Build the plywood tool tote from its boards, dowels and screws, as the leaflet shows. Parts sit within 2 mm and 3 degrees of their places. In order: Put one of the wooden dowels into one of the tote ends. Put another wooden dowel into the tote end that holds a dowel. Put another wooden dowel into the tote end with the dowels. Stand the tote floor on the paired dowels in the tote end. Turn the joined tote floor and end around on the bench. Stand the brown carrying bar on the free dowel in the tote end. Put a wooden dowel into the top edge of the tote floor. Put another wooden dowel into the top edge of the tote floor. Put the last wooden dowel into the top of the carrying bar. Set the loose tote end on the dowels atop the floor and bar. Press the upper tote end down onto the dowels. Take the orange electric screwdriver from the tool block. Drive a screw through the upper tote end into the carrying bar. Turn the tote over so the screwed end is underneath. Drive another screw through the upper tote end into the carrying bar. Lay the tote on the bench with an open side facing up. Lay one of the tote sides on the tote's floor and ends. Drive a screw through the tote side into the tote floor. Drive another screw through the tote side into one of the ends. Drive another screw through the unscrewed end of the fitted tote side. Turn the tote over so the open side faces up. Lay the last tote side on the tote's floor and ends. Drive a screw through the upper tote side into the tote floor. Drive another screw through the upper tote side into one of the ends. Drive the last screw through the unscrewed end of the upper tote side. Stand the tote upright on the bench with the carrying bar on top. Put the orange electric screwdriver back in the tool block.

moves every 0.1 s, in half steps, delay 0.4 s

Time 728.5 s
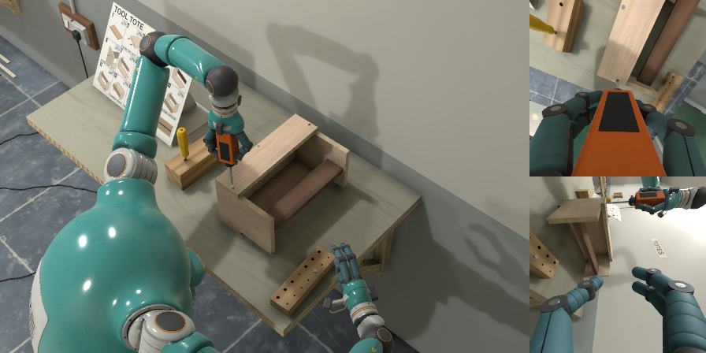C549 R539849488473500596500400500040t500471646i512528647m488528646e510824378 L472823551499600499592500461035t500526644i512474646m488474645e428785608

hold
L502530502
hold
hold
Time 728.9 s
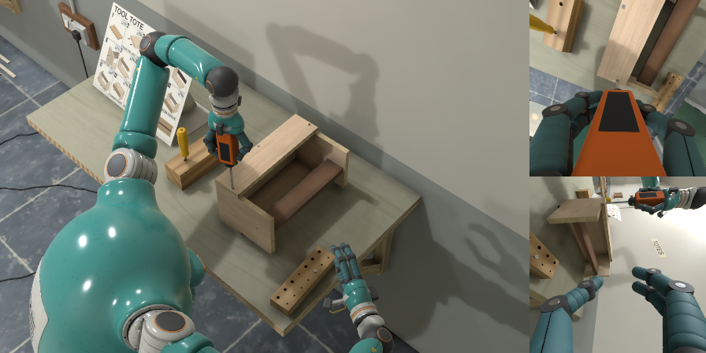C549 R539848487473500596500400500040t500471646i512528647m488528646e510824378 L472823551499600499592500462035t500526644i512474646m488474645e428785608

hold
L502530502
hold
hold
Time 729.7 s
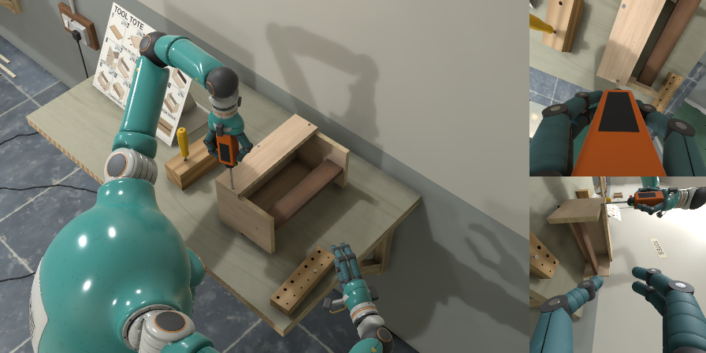C549 R539848487473500596500400500040t500471646i512528647m488528646e510824378 L472824551499600499592500462035t500526644i512474646m488474645e427786608

hold
hold
L502530502
hold
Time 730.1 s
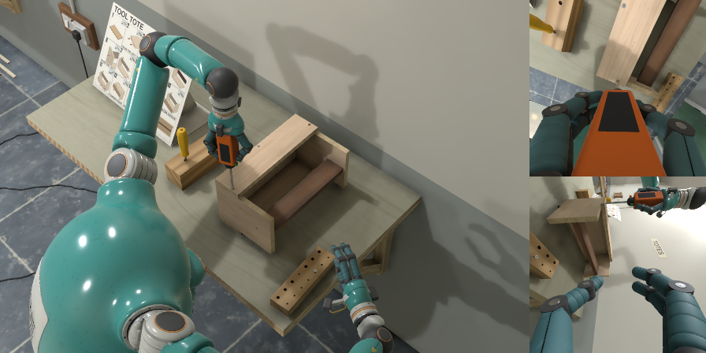C549 R539849487473500596500400500040t500471646i512528647m488528646e510824378 L472824551499600499592500462035t500526644i512474646m488474645e427786608

hold
L502530502
hold
hold
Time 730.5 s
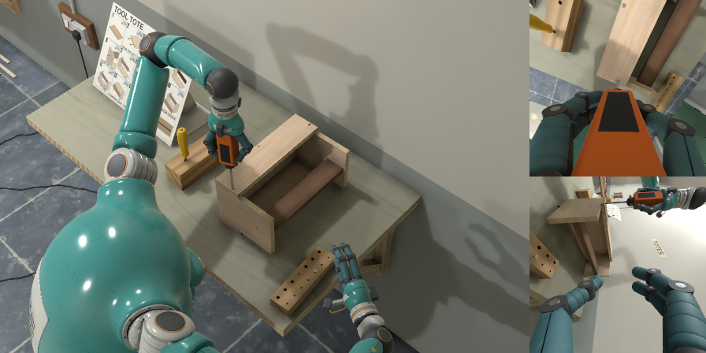C549 R539848487473500596500400500040t500471646i512528647m488528646e510824378 L472825551499600499592500462035t500526644i512474646m488474645e427786608

hold
L502526500
hold
L502526502
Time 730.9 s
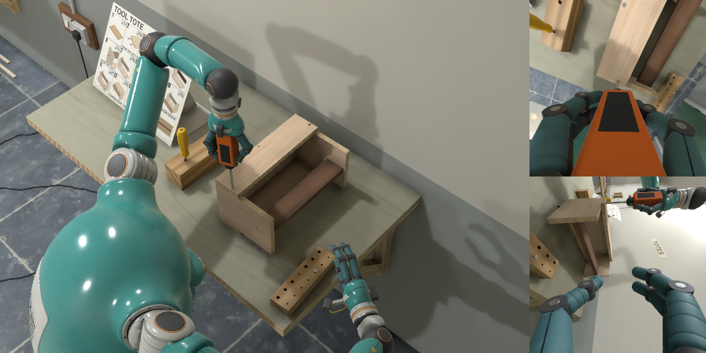C549 R539848487473500596500400500040t500471646i512528647m488528646e510824378 L472825551499600499593500462035t500526644i512474646m488474645e427786608

L502528502
hold
hold
hold
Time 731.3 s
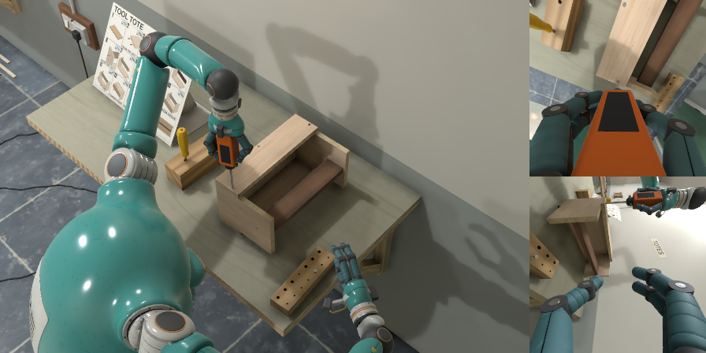C549 R539849488473500596500400500040t500471646i512528647m488528646e510824378 L472825551499600499593500462035t500526644i512474646m488474645e427786608

hold
L502528502
hold
hold
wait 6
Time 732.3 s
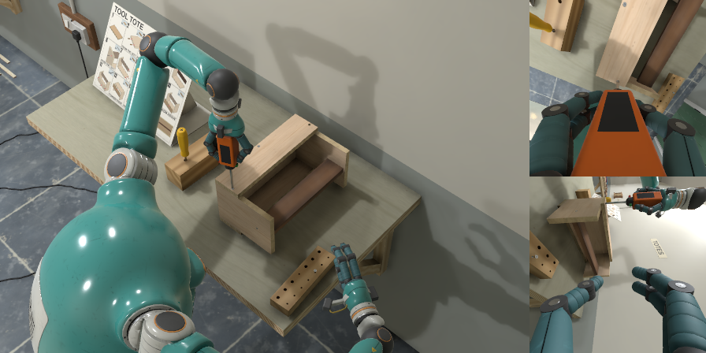C549 R539848487473500596500400500040t500471646i512528647m488528646e510824378 L472825551499600499593500463035t500526644i512474646m488474645e427786608

hold
L502522500
L500512500
L500496502
L502476500
L508454494500500498500
L516440486500492498500
L533440469500482500500
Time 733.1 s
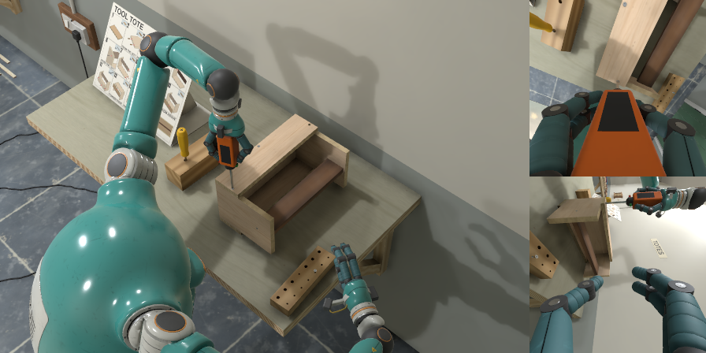C549 R539849488473500596500400500040t500471646i512528647m488528646e510824378 L472825551499600499593501462035t500526644i512474646m488474645e428786608

L553446455500472500500
L571458441500460500500e565454443
L583474430498452500500e569456433
L588498426500450500500e571468431
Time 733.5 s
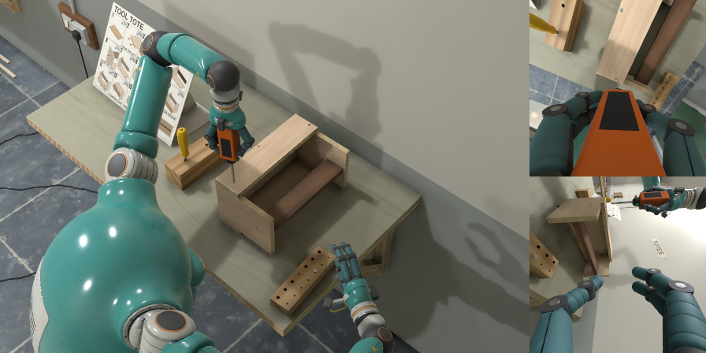C549 R539848488473500596500400500040t500471646i512528647m488528646e510824378 L475815549499600498594500466035t500526644i512474646m488474646e433781604

L589524428500452500500e571482433
L585548432500452498500e565494441
L579564436498456498500e561504447
L571582441498460500500e559512451
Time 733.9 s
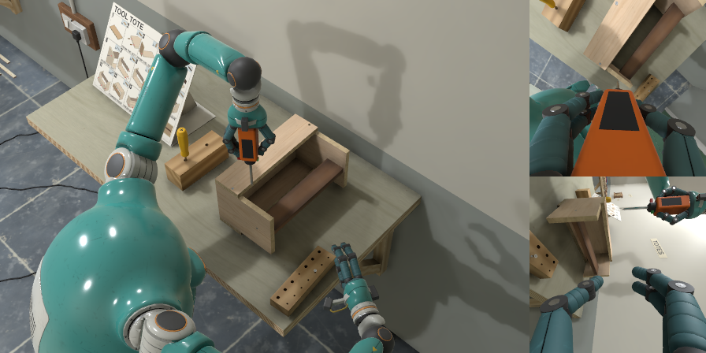C549 R539848488473500596500400500040t500471646i512528647m488528646e510824378 L491808536499600498600501496035t500526644i512474646m488474646e448772590

L565590447500464500500
L561598451500466498500
L555598455498468498500
L543590465498474498500
